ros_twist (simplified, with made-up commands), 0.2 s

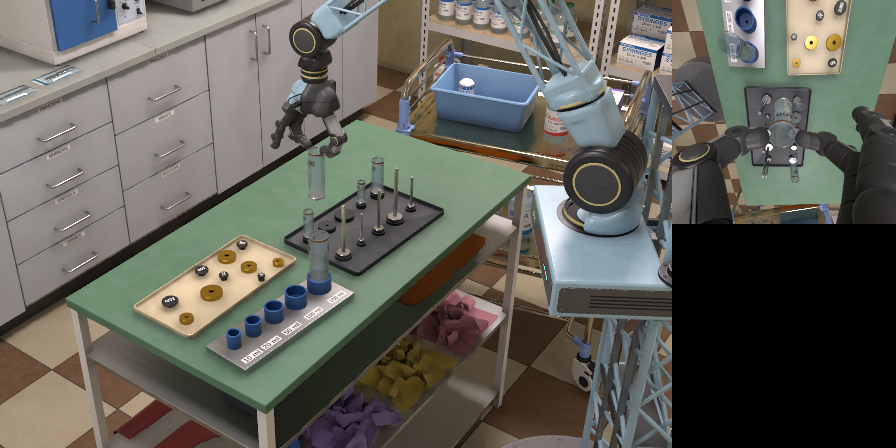R 650 -269 288, 1 0 -100, 80 -60 1, 31, tips 0 -30 159, 30 97 175, 0 24 160, -30 97 175. Camera 464 1643 1300, 6 -84 -53, -100 -7 0

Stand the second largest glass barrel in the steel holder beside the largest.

twist: {linear: {x: 0.029, y: 0.228, z: 0.066}, angular: {x: 0.00, y: 0.00, z: 0.00}}
gripper: {position: 0.016}
thumb: {thumb_x: 0.000, thumb_y: 0.000, thumb_z: 0.000}
index: {index_x: 0.000, index_y: 0.000, index_z: 0.000}
middle: {middle_x: 0.000, middle_y: 0.000, middle_z: 0.000}
ring: {ring_x: 0.000, ring_y: 0.000, ring_z: 0.000}
